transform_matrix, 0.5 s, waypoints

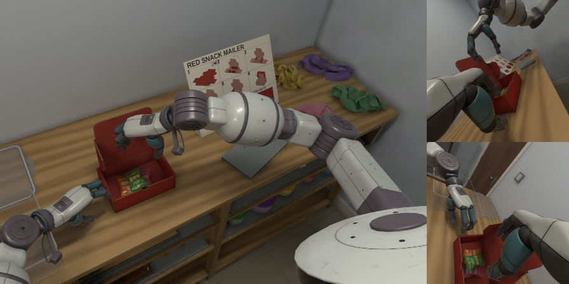R 755 68 231, 20 0 -98, 67 73 14, 77, tips 22 5 153, 30 105 155, 6 100 155. L 722 230 83, 22 -46 -86, -38 78 -51, 57, tips 22 -19 153, 30 -97 154, 6 -97 154. Base. Camera 115 306 1034, 52 -41 -75, -53 -84 10
right matrix: -0.716 0.667 0.205 0.755 0.682 0.732 0.000 0.068 -0.149 0.140 -0.979 0.231; gripper: 0.077; thumb: 0.022 0.005 0.153; index: 0.030 0.105 0.155; middle: 0.006 0.100 0.155
left matrix: -0.899 -0.378 0.221 0.722 -0.438 0.775 -0.455 0.230 0.001 -0.506 -0.863 0.083; gripper: 0.057; thumb: 0.022 -0.019 0.153; index: 0.030 -0.097 0.154; middle: 0.006 -0.097 0.154
base: 0.000 0.000 0.000

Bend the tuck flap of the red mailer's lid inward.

right matrix: -0.426 0.878 0.219 0.778 0.900 0.437 -0.003 0.076 -0.098 0.196 -0.976 0.273; gripper: 0.056; thumb: 0.022 0.016 0.153; index: 0.030 0.094 0.155; middle: 0.006 0.094 0.155
left matrix: -0.898 -0.379 0.222 0.722 -0.439 0.775 -0.455 0.218 0.000 -0.506 -0.862 0.082
